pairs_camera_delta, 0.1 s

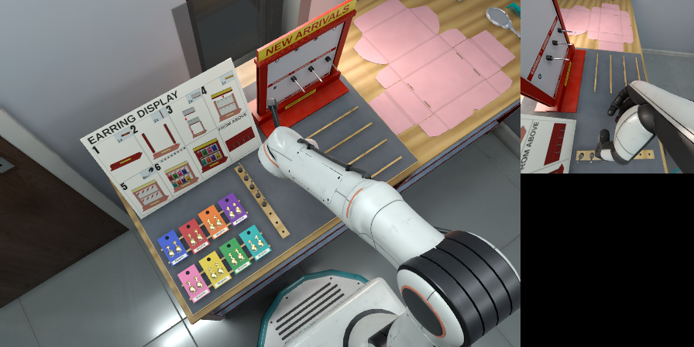R 49 -44 1057, -45 10 89, 89 -5 45, 21, tips 24 37 155, 24 96 157, 9 62 105, -14 57 94, -30 55 84. Base. Camera 1096, 0 -36 -93

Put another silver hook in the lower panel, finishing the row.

position x=-11 y=+35 z=-5 rotation rx=-2.1 ry=+6.6 rz=-10.3 grip=-1 thumb thumb_x=+0 thumb_y=+1 thumb_z=+0 index index_x=+0 index_y=+0 index_z=+0 middle middle_x=+0 middle_y=+0 middle_z=-1 ring ring_x=+0 ring_y=+0 ring_z=+0 little little_x=+0 little_y=+0 little_z=+0 | base forward=+0 left=+0 turn_left=+0.0
